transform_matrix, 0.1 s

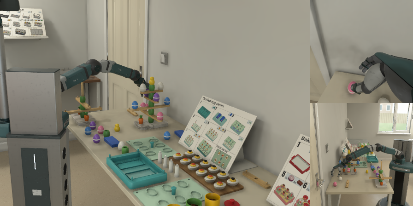R 696 -522 118, 48 13 -87, 25 -97 0, 50, tips 15 15 124, 21 80 125, 4 80 125. Base. Camera -1740 -617 745, 96 1 -27, 2 -100 3
matrix: 0.839 0.254 0.482 0.696 0.220 -0.967 0.128 -0.522 0.498 -0.001 -0.867 0.118; gripper: 0.050; thumb: 0.015 0.015 0.124; index: 0.021 0.080 0.125; middle: 0.004 0.080 0.125
base: 0.000 0.000 0.000

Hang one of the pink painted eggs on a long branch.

matrix: 0.837 0.255 0.484 0.696 0.220 -0.967 0.128 -0.522 0.501 -0.001 -0.865 0.081; gripper: 0.051; thumb: 0.015 0.014 0.125
